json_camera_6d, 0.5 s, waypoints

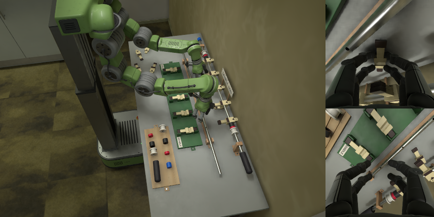R 205 33 1306, 1 56 83, 58 -68 45, 38, tips 18 -27 147, 18 27 146, -18 27 146, -18 -27 146. L 255 -180 1589, 31 68 67, 52 -71 48, 20, tips 18 17 147, 18 -18 146, -18 -18 146, -18 17 147. Base. Camera 1231, -1 -57 -82
{"right": {"position": [0.205, 0.033, 1.306], "rotation": [-0.814, -0.474, 0.335, 0.581, -0.677, 0.453], "gripper": 0.038, "thumb": [0.018, -0.027, 0.147], "index": [0.018, 0.027, 0.146], "middle": [-0.018, 0.027, 0.146], "ring": [-0.018, -0.027, 0.146]}, "left": {"position": [0.255, -0.180, 1.589], "rotation": [-0.799, -0.202, 0.567, 0.518, -0.709, 0.478], "gripper": 0.020, "thumb": [0.018, 0.017, 0.147], "index": [0.018, -0.018, 0.146], "middle": [-0.018, -0.018, 0.146], "ring": [-0.018, 0.017, 0.147]}, "base": [0.000, 0.000, 0.000]}

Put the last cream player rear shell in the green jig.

{"right": {"position": [0.205, 0.033, 1.306], "rotation": [-0.814, -0.474, 0.335, 0.581, -0.677, 0.453], "gripper": 0.039, "thumb": [0.018, -0.027, 0.147], "index": [0.018, 0.027, 0.146], "middle": [-0.018, 0.027, 0.146], "ring": [-0.018, -0.026, 0.146]}, "left": {"position": [0.255, -0.179, 1.591], "rotation": [-0.799, -0.202, 0.566, 0.518, -0.709, 0.479], "gripper": 0.014, "thumb": [0.018, 0.014, 0.146], "index": [0.018, -0.017, 0.147], "middle": [-0.018, -0.009, 0.147], "ring": [-0.018, 0.008, 0.147]}, "base": [0.000, 0.000, 0.000]}
